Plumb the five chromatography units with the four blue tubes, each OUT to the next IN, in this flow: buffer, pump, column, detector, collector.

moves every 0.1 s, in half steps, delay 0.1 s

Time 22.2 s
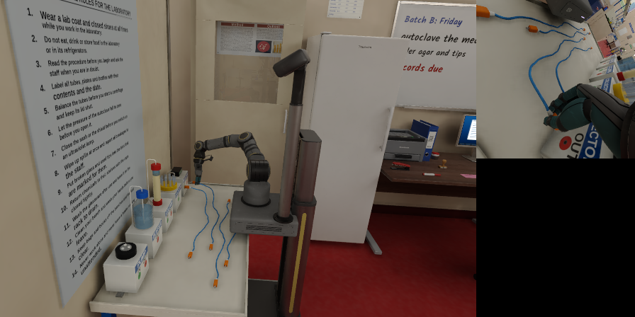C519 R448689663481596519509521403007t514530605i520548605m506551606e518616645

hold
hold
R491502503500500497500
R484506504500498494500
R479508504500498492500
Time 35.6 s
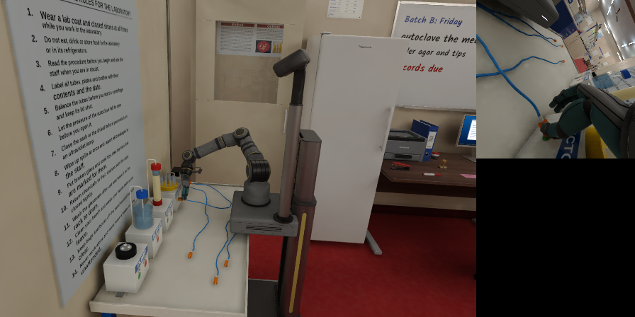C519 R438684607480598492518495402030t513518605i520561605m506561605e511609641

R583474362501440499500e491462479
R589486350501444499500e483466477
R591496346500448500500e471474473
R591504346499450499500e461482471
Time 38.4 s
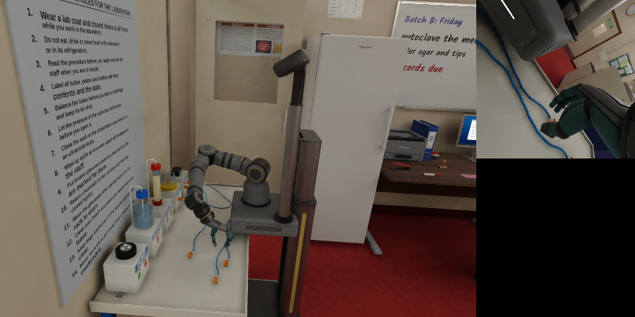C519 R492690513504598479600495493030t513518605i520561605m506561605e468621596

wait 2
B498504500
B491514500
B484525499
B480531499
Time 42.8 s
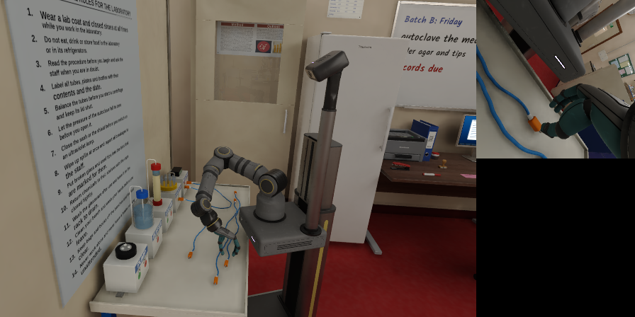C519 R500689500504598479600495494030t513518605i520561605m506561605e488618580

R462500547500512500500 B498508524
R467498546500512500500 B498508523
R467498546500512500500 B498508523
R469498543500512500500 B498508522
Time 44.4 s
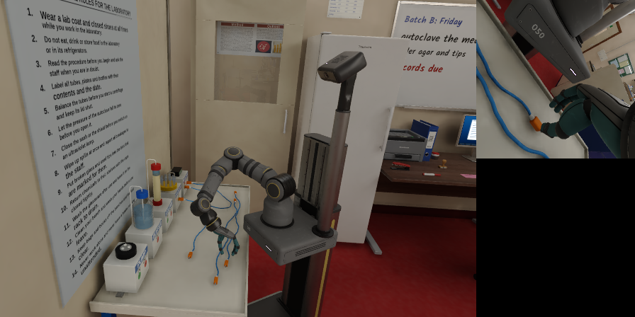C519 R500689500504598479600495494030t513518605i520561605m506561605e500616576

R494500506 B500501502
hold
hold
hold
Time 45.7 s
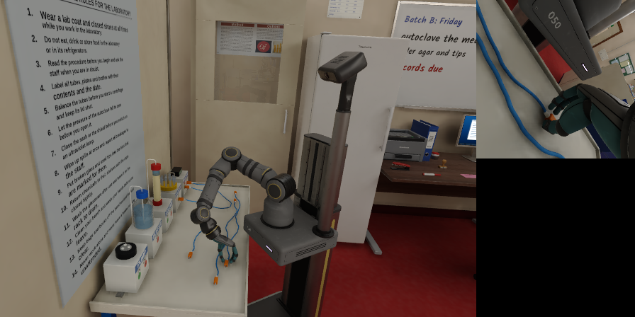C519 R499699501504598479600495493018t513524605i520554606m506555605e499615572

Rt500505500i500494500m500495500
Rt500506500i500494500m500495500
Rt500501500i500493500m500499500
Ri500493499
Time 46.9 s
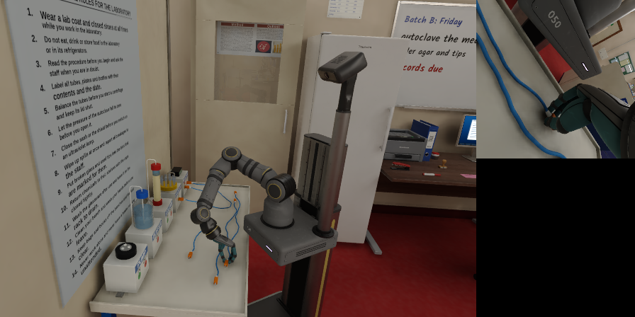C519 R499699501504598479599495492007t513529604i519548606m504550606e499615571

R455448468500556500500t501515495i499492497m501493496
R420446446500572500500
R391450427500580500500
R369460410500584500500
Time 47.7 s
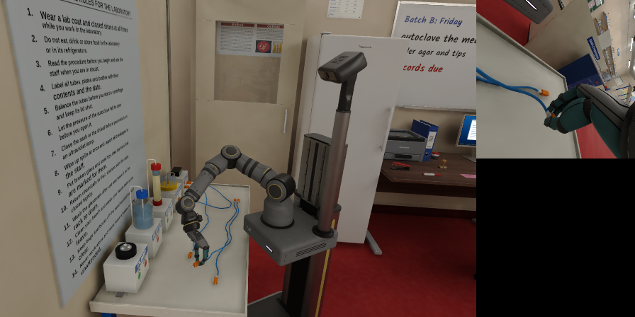C519 R471688481489598482570495429007t513529605i520547606m506550606e497612567

R346496404499584501500
R359502417499584501500
R378506434500578503500
R409508454500566503500
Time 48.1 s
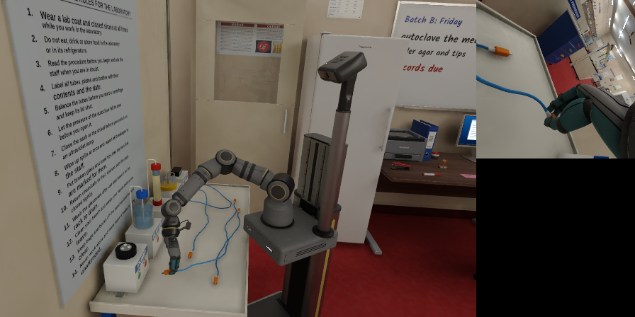C519 R448687468483598489534495406007t512529605i521547606m506550606e492613554

R438508473500550503500
R465506487
R483504497499516501500
Rt502516495i498492497m499492497
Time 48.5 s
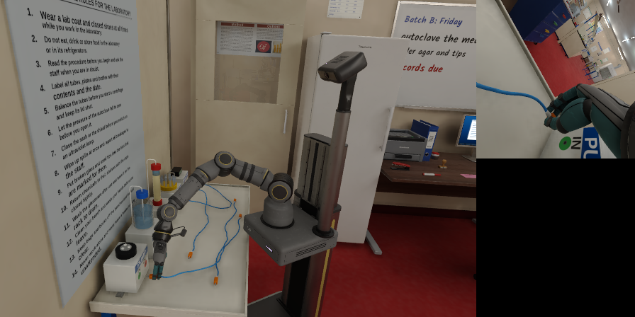C519 R438688463480598493509495401007t512529605i521547606m506550606e491612546

hold
R500500500
hold
R499500499500502500500
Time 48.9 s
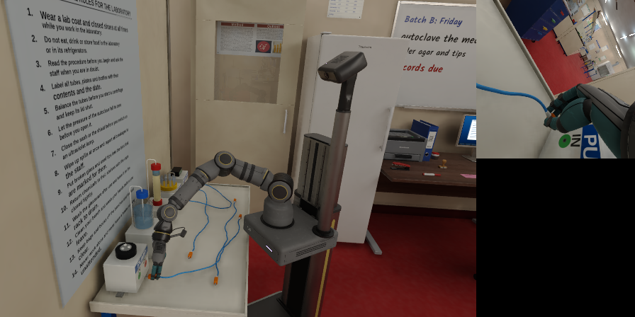C519 R438689463480598493507494400007t512529605i520547606m505550606e491612546

R487500498500510500500
R477500500500516500500
R472498499500516500500
R473498501
R474500502
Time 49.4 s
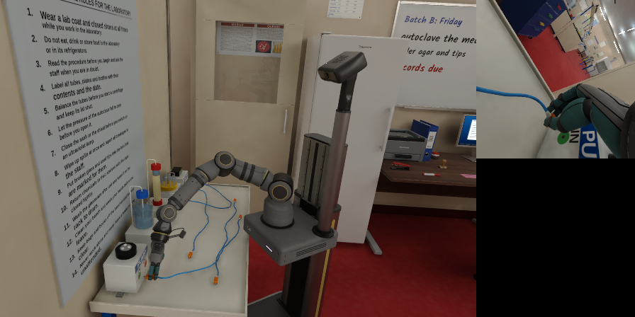C519 R435689463480598494501495400007t512529605i520547606m505550606e491612544

R476500504
R474500508
R471498511
R466498513t502518494m500491496
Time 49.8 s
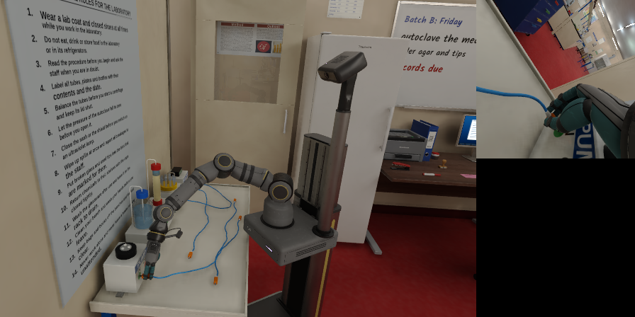C519 R432689463480598495499495400007t513529605i520547606m505550606e490614543

R459500515t501519492i497490496m500490495
R464500512t501521492i497489496m500489495
Rt501521491i497488495m499488494
hold
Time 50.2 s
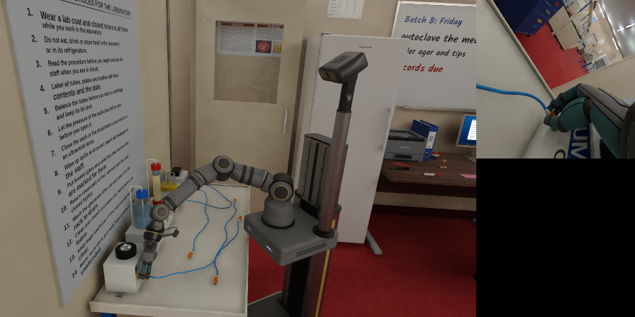C519 R429689464481598495500494400007t515531605i521549606m506552606e489617542

hold
hold
R494500503t499515495i496490497m499490496
R507500496t499505499i498496499m500496499
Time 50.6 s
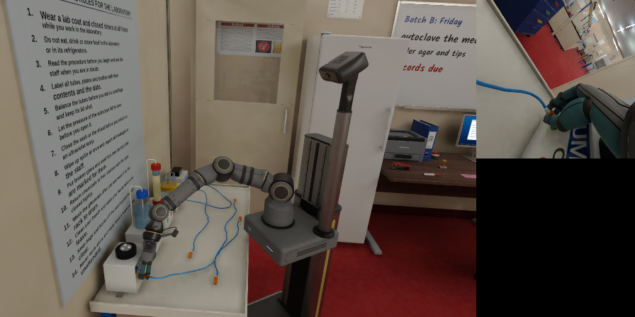C519 R429689464481598494500494400007t516532604i523550606m506552606e489617542

R509500495t500499500i500501500m500501500
Rt500499500i500501500
R504502496t500499500i500502500m500502500
Rt500499500i500503500m500502500
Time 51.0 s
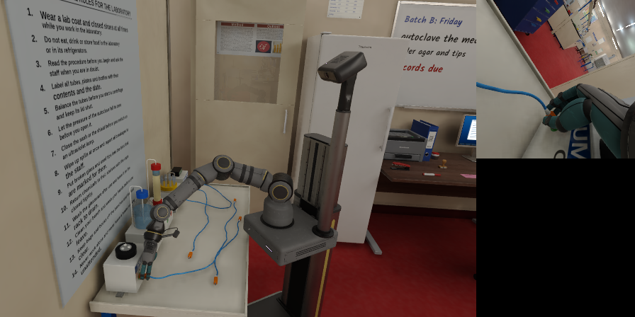C519 R429689464479598495499494400011t516529605i523551607m506554607e489615542

Rt500495499i500507499m500505499
Rt499488499i499510499m500509499
Rt498487499i498508499m500506499
Rt498493500i498504500
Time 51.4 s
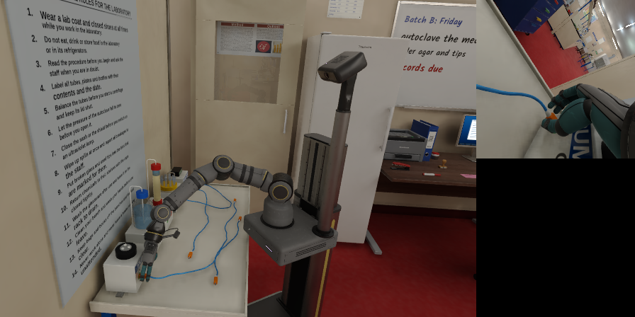C519 R430689463479598495499495400025t515521604i522559606m506560606e489615542

Rt498499500m500500499
R501498499m500499500
hold
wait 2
R503488503500492500500
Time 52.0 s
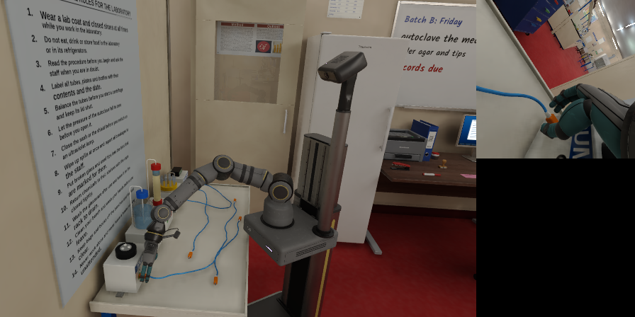C519 R430689463479598495499495400030t513518604i520561606m506561606e489615542

R507474504500480500500
R522458509500458500500e500500511
R546448514500438500500
R582452521500420500500
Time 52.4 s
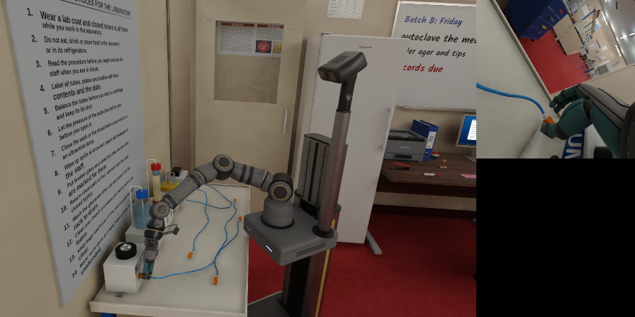C519 R432685464480598493511495401030t513518604i520561606m506561606e490615543

R614462529500408500500
R641480534500404500500
R658494537501402499500
R668508539500402497500
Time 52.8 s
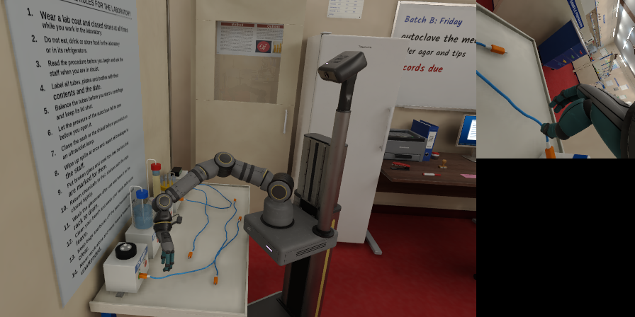C519 R448680467485598485553495416030t513518604i520561606m506561606e490614549

R670520539500402497500e509494530
R666530537500400497500
R655538534501400499500
R632542528501402499500
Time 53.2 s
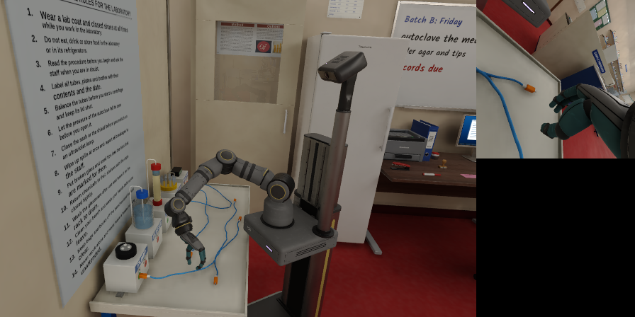C519 R473683473494598480588495452030t513518604i520561606m506561606e492613554

R601546522501410499500e488514464
R566542514501426499500e488506453
R537534509501444499500e491502453
R517520506501466499500
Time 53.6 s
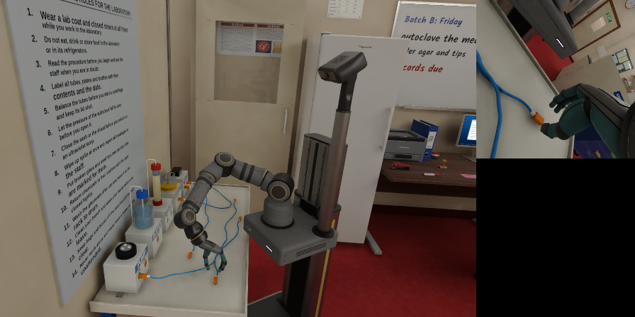C519 R489689476504598480600495496030t513518604i520561606m506561606e491615551

hold
R501504501
hold
hold
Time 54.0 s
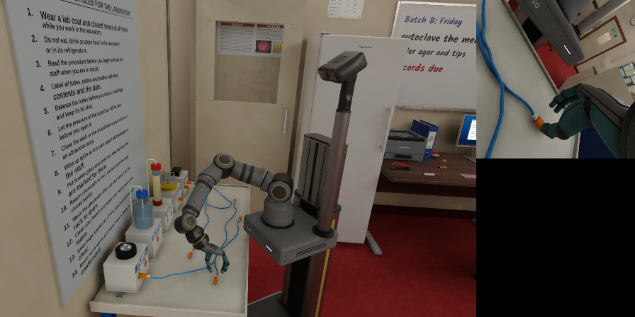C519 R490691476506598480600495506030t513518604i520561606m506561606e490615547

R500500500
R500502500
R500516500497500500500
R499532501t500502500i500495500m500497500
R499546501t500504500i500493500m500494500
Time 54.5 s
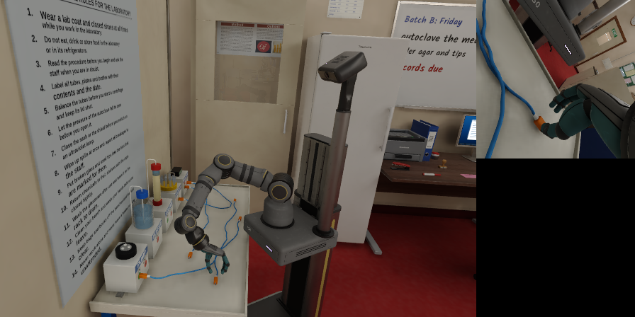C519 R490692476506598480600495507030t513518604i520561606m506561606e490615546

R499548501t500504500i500493499
R500536500t500504500i500493499m500494499
Rt500504500i500494500m500494500
Rt500504500m500495500
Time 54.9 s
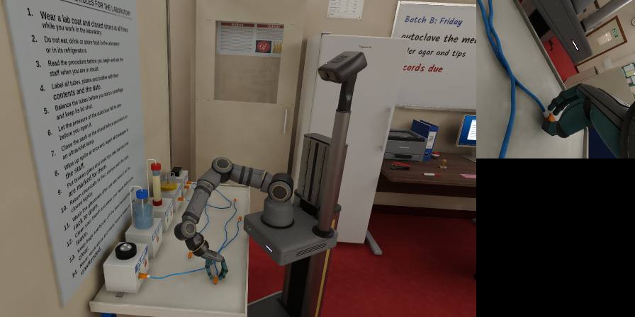C519 R490699476507598479600495507018t513522604i520552605m506554605e489619546

Rt500504500i500495500m500495500
R499502501t500504500i500494500m500494500
Rt499500500i499494500m500496500
Rt500499500i499494500m500500499
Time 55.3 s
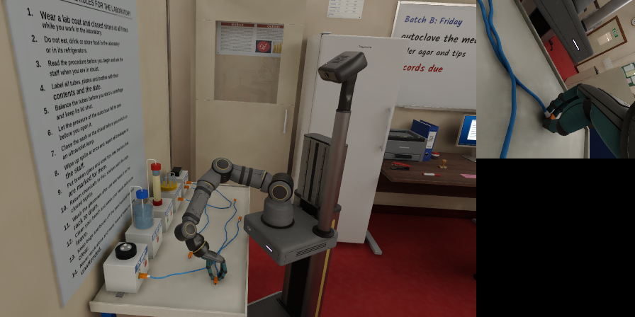C519 R490699476507598479600495507010t513525605i521547606m506549606e489620546

Rt500509498i499496498m499496498
R497502500t502517495i498494497m499493497
R497494500500508500500t502522492i498492495m499490495
R494482500500518503500
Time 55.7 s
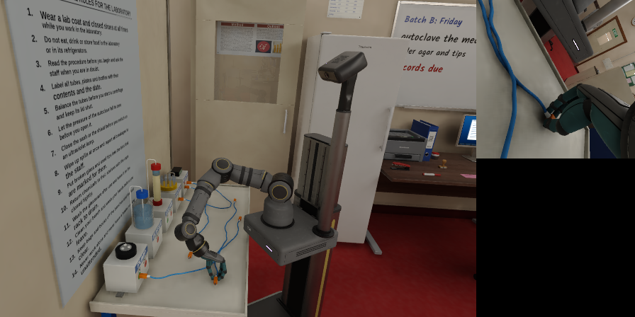C519 R490699477507598479600495507008t513527604i520546606m505548606e489620546

R486466500500536503500t502520493i498490496m499489495
R472452502500554506500t501514496i498493498m499492497
R445448503501572507500
R419448503503584509500t501515495i498492497e526448544
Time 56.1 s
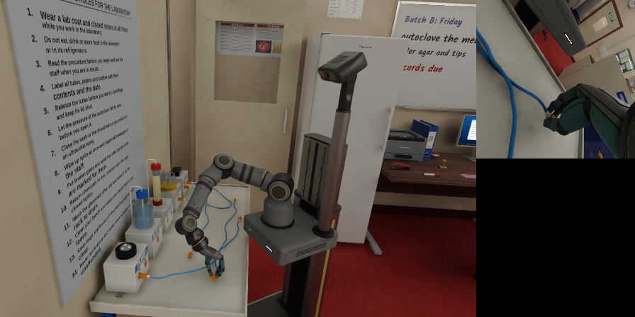C519 R488695476501598479599497488007t513527604i520546606m505548606e490617550

R394458505505592509500m500491496
R377466505507596507500
R366478504507596507500
R360484504507596507500
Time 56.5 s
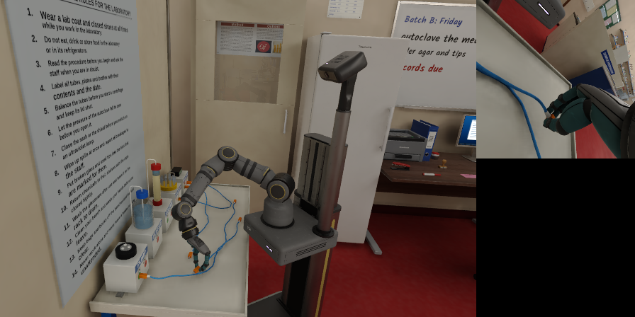C519 R472689477488598485583502444007t513527605i520546606m506548606e493610556

R360490501508596506500t502517494i498491496
R364496503510596504500t502519493i498490496m499490495
R380502502510590504500t502521492i498489496m499489495
R401506501508582503500
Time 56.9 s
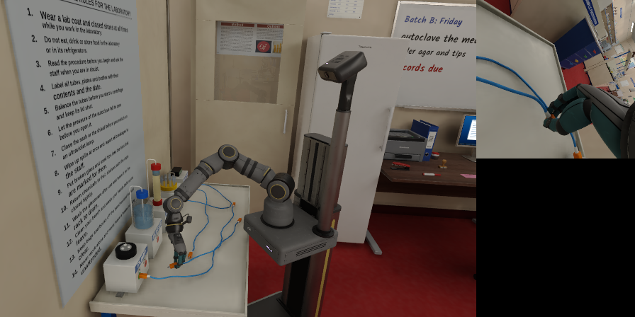C519 R451687478481598498546507411007t513527605i520545605m506548606e494607554

R428508500507564504500i497490496
R452508499506548503500t502522492m498488494
R473506501
Rt502516495i498492497m498491496
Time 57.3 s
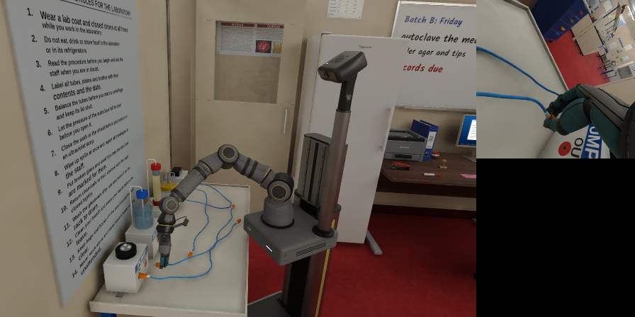C519 R440689478480598508514511402007t512527605i520545606m506548606e494605548

R494500500500506500500
hold
R500500500
hold
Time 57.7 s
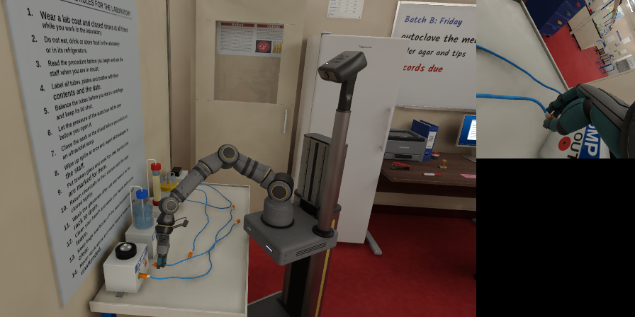C519 R439689478481598509509511401007t512526605i521544606m505547606e494605547

R499500501500502500500
R486498500501510501500e497506500
R475498497500518503500e496510498
R469498497500518503500
R470498498
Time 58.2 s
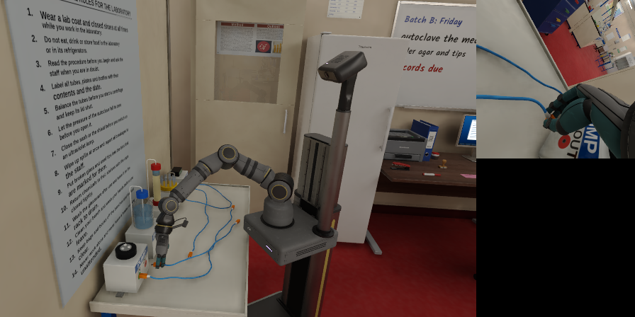C519 R437689478481598510506512401007t512526605i521544606m505547606e494605547

R474500502
R476500504
R474500508500502500500
R473498509
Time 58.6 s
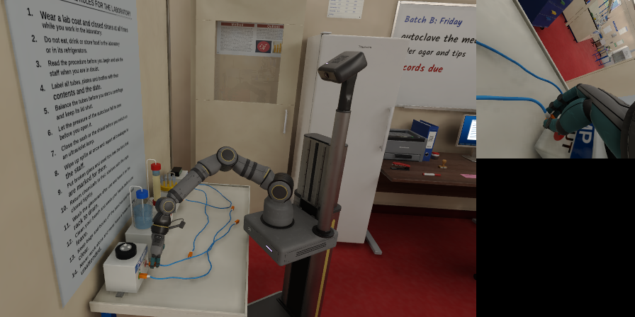C519 R433689478480597511500512401007t512526605i521544606m505547606e493607546

R467498512t501518494m500491496
R460498513t501520493i497491496m500490495
R464500512t500521492i496490495m499488494
R470498512t500521492i495488495
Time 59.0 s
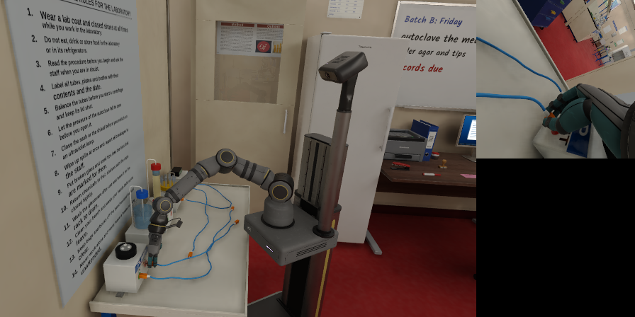C519 R431689479481598511500511401007t515528605i522546606m506549607e492610546

hold
Rt499518493
hold
hold
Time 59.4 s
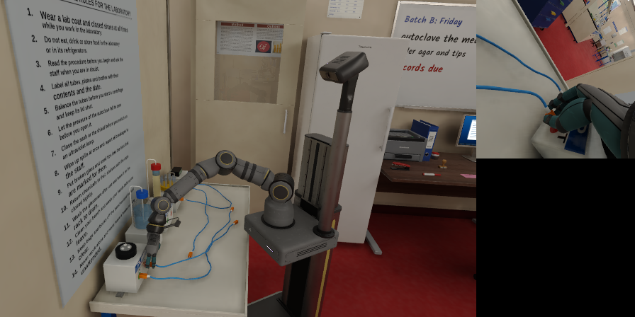C519 R429689479482598511501511401006t516531604i523550607m504551607e491611545

hold
R494498503t499513495i496488496m500488495
R506500494t500504499i499496499m500496499
R509500495t500499500i500501500m500501500
Rt500499500i500502500m500501500
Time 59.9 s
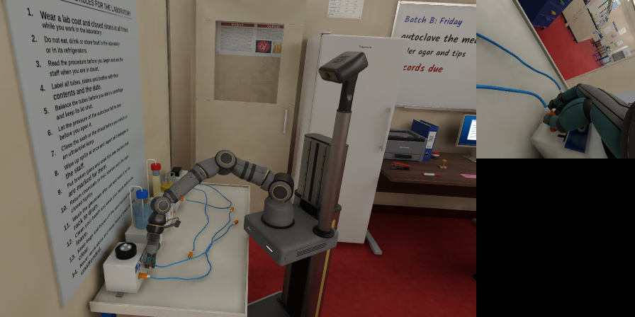C519 R429689479481598511501511401007t516530604i523550607m504551607e491611546

Rt500499500i500503500m500502500
Rt500499500i500503500m500502500
Rt500495499i499506499m500506499
Rt499488499i498510498m500509498
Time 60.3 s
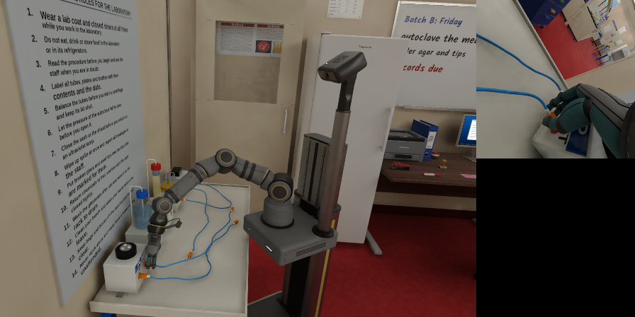C519 R430689479481597511500512401013t516527605i523552607m504553608e492609546

Rt498487500i498508499
Rt498493500m501504499
R500500500t498499501i499501500
hold
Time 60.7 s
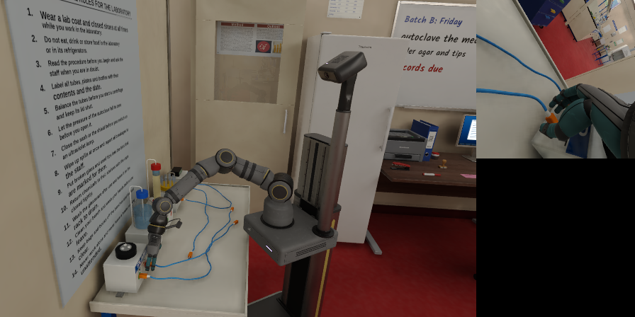C519 R430689478481597511500512401033t514516604i521561606m504561606e492609546

R500498500t499502500
R503486500496504498500
R508470503490510496500
R529452516482522490500
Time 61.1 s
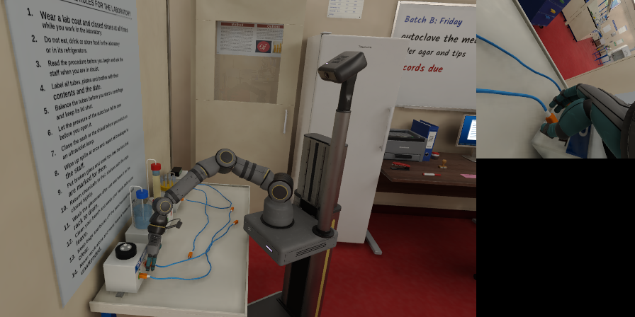C519 R430689478481597511499511401031t513518605i520561605m505561606e492609546

R553446532475536483500
R582452557472552477500
R602468580471568473500
R606488596474580470500
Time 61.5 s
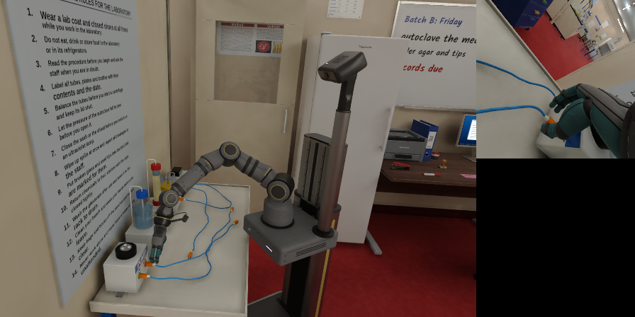C519 R437682482488599503485501401030t513518604i520561605m505561606e497602554

R598504602478588468500
R583518601482592470500
R567526593485594473500
R552532583486598477500
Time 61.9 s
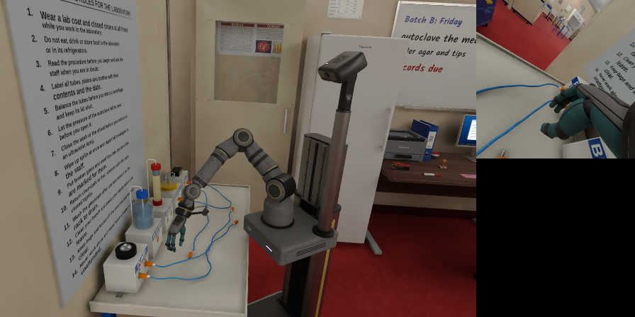C519 R452680496502600492444494417030t513518604i520561605m505561606e511590565

R540534573489600483500
R530536560492602489500
R522534546494600494500e514464428
R513530534496594501500e498480441
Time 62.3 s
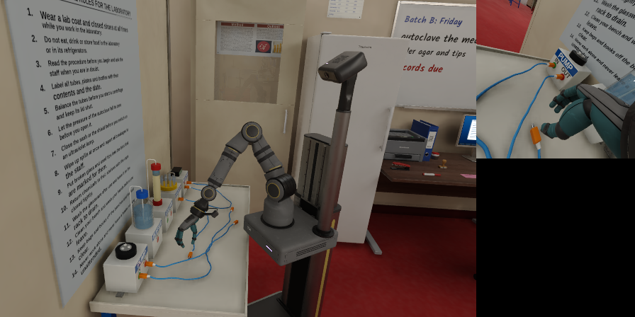C519 R459685507506598482410498456030t513518604i520561605m505561606e519581561

R511528526498586504500e485498464
R508524520500570506500e476510484
R507520513501552504500e475518499
R504512507503532503500e480514505
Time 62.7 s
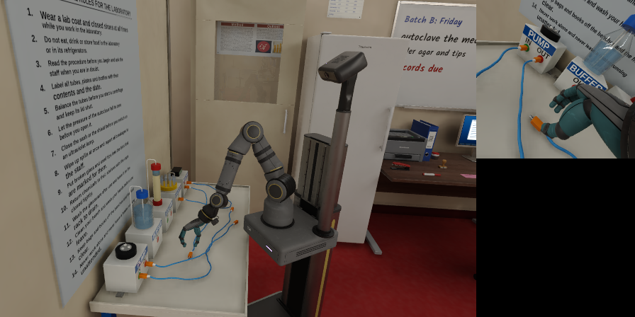C519 R461690511496598479400496501030t513518604i520561605m505561606e518580554

hold
hold
hold
hold
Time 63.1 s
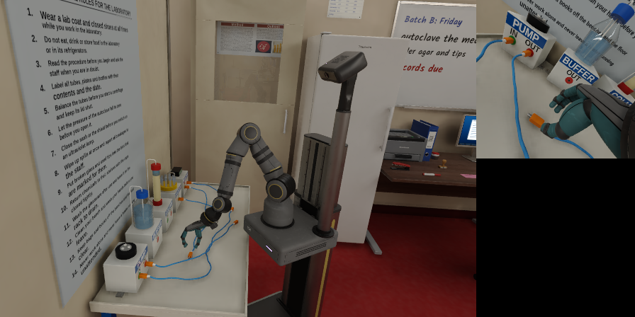C519 R461691512492598481401495515030t513518604i520561605m505561606e515581555

hold
hold
hold
R497500500
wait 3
R499518499e481522518
R499534499497500500500t500502500i500497500m500497500e463542533
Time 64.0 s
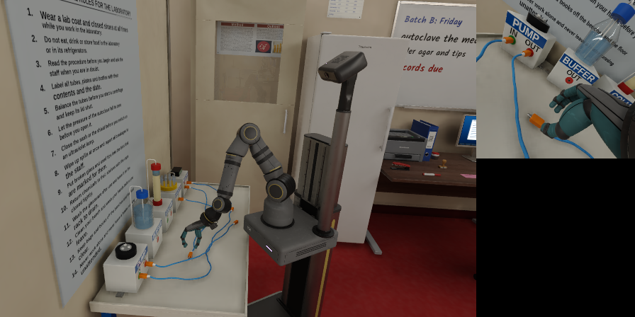C519 R461691512492598481401495515030t513518604i520561605m505561606e515582555

R499548499t500504500i500494500m500494500e453556540
R499550499t500504500e453560540
R500538500500502500500t500504500i500494500m500494500e467548529
Rt500504500i500494500m500494500
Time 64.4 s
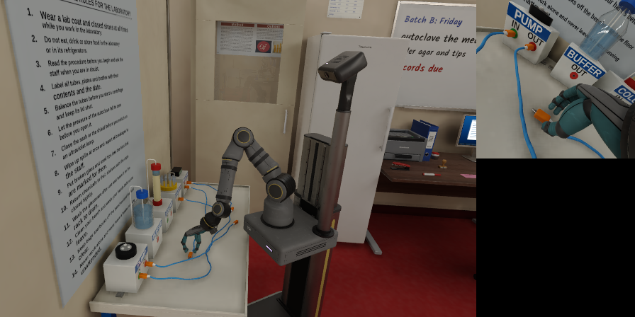C519 R461698512492598480401495515022t513522604i520556606m505556606e509588559

Rt500504500i500494500m500494500
R501504499500500500500t500504500i500494500m500494500
Rt500504500i500494500m500494500
R501502499t499500500i500498500m500495500
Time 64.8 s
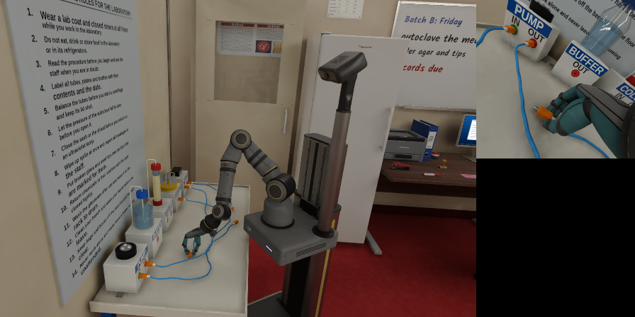C519 R461699512491598480401494516011t513525605i520549606m505549605e507592562

Rt500499500m500495500
Rt500506498i499495498m500498499
R501502499499502499500t501514496i498492497m500496497
R501494501499510499500t502521493i498489496m499494496
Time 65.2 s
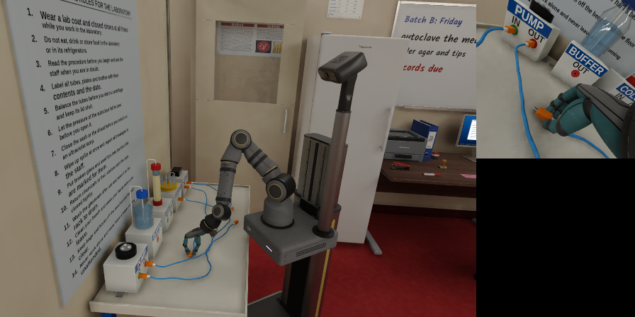C519 R461699512491598480401494515009t513525604i520547606m505546605e507592562

R500482506500520500500t503521493m499492496
R497464520500540500500t502517495m499493497
R495452541501558499500t502514495i497491497m500494497
R490446576501576499500t502515495
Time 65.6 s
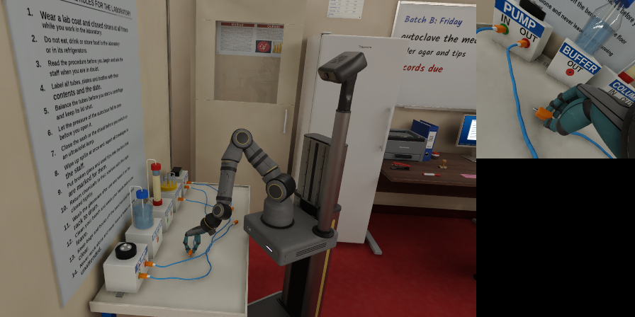C519 R461697513489598481404495527007t512527604i521547606m505546605e508590560

R485450609503588500500
R479460637501594501500t502517495i498490497m499493497e537468498
R476470654501596501500t503519494i497489496m499492497e527484513
R471478663500596500500t503521492i497488495m499491495e516504537
